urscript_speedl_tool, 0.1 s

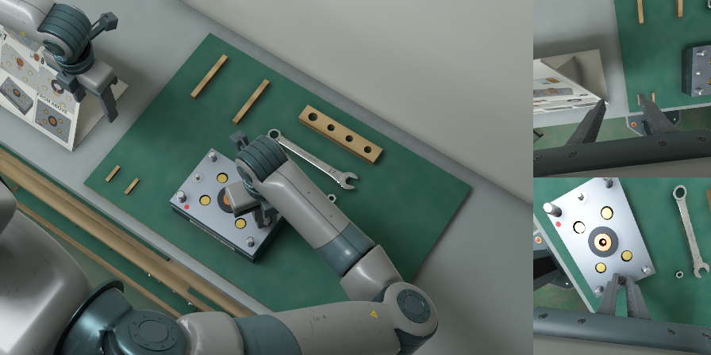R -42 1573 606, 0 100 0, 93 0 37, 16. L -367 1484 810, -1 100 0, 82 1 -57, 68. Base. Camera 1658, -2 92 40, 100 3 0

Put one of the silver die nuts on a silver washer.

speedl(in_tool([0.002, 0.004, 0.001, -0.01, 0.01, 2.18]), a=5) # right
rq_move(238) # right
speedl(in_tool([0.000, 0.000, 0.000, 0.00, 0.00, 0.00]), a=5) # left
rq_move(119) # left
set_base([0.000, 0.000, 0.00])
